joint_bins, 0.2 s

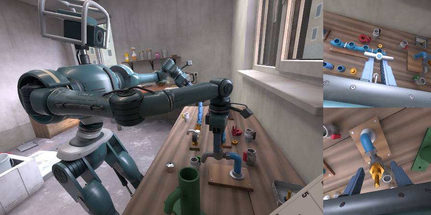R joints 84 0 -79 45 -103 94 53, 587 -19 923, 0 -2 -100, -16 -99 2, 60. L joints 77 68 -62 132 -124 85 62, 476 266 1063, 71 3 -71, 4 -100 0, 16. Torso joints 375. Base. Camera 579 -536 1222, -35 89 -28, 94 34 -9

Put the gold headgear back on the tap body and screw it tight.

129 128 128 128 129 129 128 139 128 128 128 128 128 128 128 0 128 128 128 128
